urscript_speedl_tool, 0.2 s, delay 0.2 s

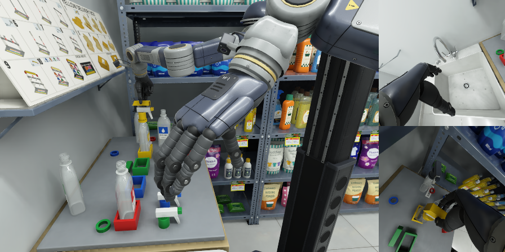R -238 247 991, -2 98 -22, 7 22 97, 21, tips 15 27 124, 23 63 125, 6 62 125, -11 43 56, -22 42 51. L 18 164 249, 0 100 0, 91 0 41, 96, tips 15 12 123, 21 -106 124, 4 -106 125, -13 -107 122, -28 -104 102. Base. Camera 563, 0 36 93, 100 1 0

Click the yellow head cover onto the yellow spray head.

speedl(in_tool([-0.001, -0.008, 0.008, -0.02, 0.00, 0.00]), a=5) # right
rq_move(238) # right
set_thumb([0.000, 0.000, 0.000]) # right
set_index([0.000, 0.000, 0.000]) # right
set_middle([0.000, 0.000, 0.000]) # right
set_ring([0.000, 0.000, 0.000]) # right
set_little([0.000, 0.000, 0.000]) # right
speedl(in_tool([0.000, 0.000, 0.000, 0.00, 0.00, 0.00]), a=5) # left
rq_move(0) # left
set_thumb([0.000, 0.000, 0.000]) # left
set_index([0.000, 0.000, 0.000]) # left
set_middle([0.000, 0.000, 0.000]) # left
set_ring([0.000, 0.000, 0.000]) # left
set_little([0.000, 0.000, 0.000]) # left
set_base([0.000, 0.000, 0.00])
